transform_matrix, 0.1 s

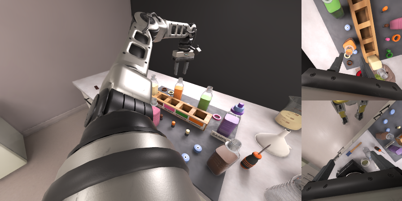R 341 -72 380, 0 0 -100, 0 100 0, 110. L 406 618 221, -1 0 -100, -100 0 1, 48. Base. Head 74 37. Camera 65 83 463, 22 77 -60, 96 -28 0
right matrix: -1.000 0.000 0.001 0.341 0.000 1.000 0.000 -0.072 -0.001 0.000 -1.000 0.380; gripper: 0.110
left matrix: 0.004 -1.000 -0.009 0.406 -1.000 -0.004 -0.001 0.618 0.001 0.009 -1.000 0.221; gripper: 0.048
base: 0.000 0.000 0.000
head: 1.287 0.642

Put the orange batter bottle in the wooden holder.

right matrix: -1.000 0.000 0.000 0.340 0.000 1.000 0.001 -0.071 0.000 0.001 -1.000 0.380
left matrix: 0.026 -1.000 0.001 0.416 -1.000 -0.026 -0.004 0.615 0.004 -0.001 -1.000 0.206
head: 1.285 0.642
